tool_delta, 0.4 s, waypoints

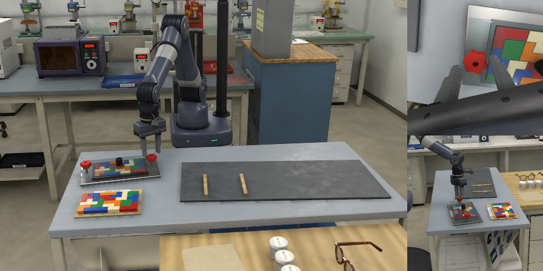R -195 642 1409, 0 100 0, -80 0 -60, 46. Base. Camera 716, 0 38 92, 100 0 0

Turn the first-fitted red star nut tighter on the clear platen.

R499500515
